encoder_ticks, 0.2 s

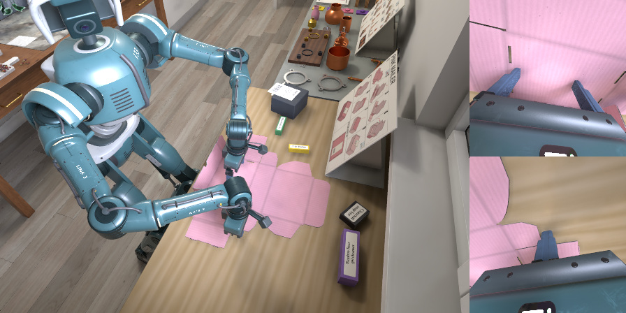R joints 69 33 -77 76 73 -87 39, 537 -198 19, -1 1 -100, 4 -100 -1, 0. L joints 76 15 -93 85 82 -83 72, 439 15 15, -9 0 -100, 2 -100 0, 103. Torso joints 330. Base. Camera 736 -616 862, -29 61 -74, 93 37 -5
2829,2425,1170,2908,2883,1061,2491,0,2911,2217,984,3012,2978,1099,2866,103,330,0,0,2048

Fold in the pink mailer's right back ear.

2820,2403,1167,2894,2872,1070,2501,0,2897,2211,977,2992,2971,1112,2866,104,329,0,0,2048
